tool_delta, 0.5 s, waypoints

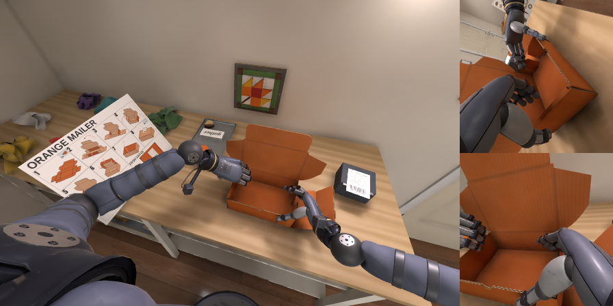R 185 585 310, -66 64 39, 39 -16 91, 96, tips 15 -12 123, 21 104 125, 4 107 125, -12 107 122, -28 105 102. L 17 570 396, 20 90 39, -94 6 34, 57, tips 15 -11 125, 21 -83 125, 4 -83 125, -12 -84 122, -28 -86 109. Base. Camera 663, 0 73 68, 100 0 0

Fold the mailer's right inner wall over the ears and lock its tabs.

R499500501500500500500t500500500i500502500m500500499r498500500l500500500 L504452482495525499503t500502500i500499500m500499500r500499500l500499500 B500500500
